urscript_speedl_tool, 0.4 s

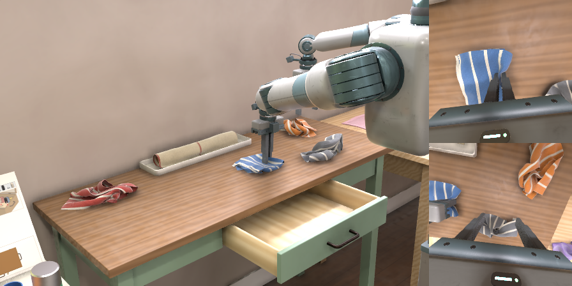R 349 593 1976, 0 100 0, 77 0 63, 88. L 172 747 1828, -3 100 -2, 78 4 63, 8. Base. Camera 1622, -1 34 94, 100 4 0

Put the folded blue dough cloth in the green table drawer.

speedl(in_tool([0.000, 0.000, 0.000, 0.00, 0.00, 0.00]), a=5) # right
rq_move(79) # right
speedl(in_tool([-0.001, -0.003, -0.020, -0.03, -0.01, 0.00]), a=5) # left
rq_move(238) # left
set_base([0.000, 0.000, 0.000])
